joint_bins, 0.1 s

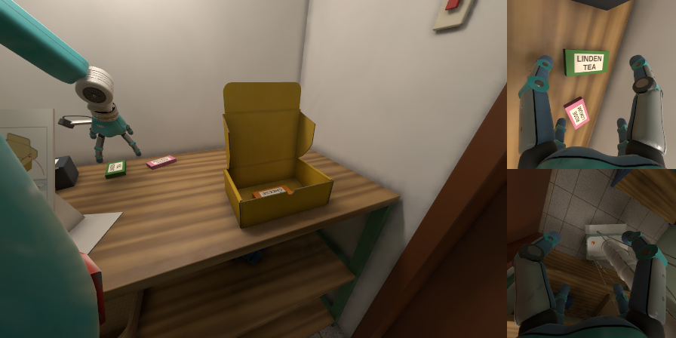R joints 70 70 -78 141 -95 83 131, 266 -252 995, -10 -6 -99, -70 72 3, 109, tips 0 -61 123, 61 0 123, 0 61 123, -62 0 123. L joints 55 114 -105 98 63 -42 -32, 224 778 964, 4 54 -84, -60 68 41, 126, tips 0 73 123, 72 0 123, 0 -73 123, -73 0 123. Torso joints 532. Base. Head 43 27. Camera 143 63 1155, 65 61 -46, 68 -73 0

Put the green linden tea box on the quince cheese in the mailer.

128 128 128 128 128 128 128 221 128 128 128 128 128 128 128 128 128 128 128 128 122 127 123 114 137 151 113 255 128 128 128 128 128 128 128 128 128 128 128 128 128 128 128 128 128 128
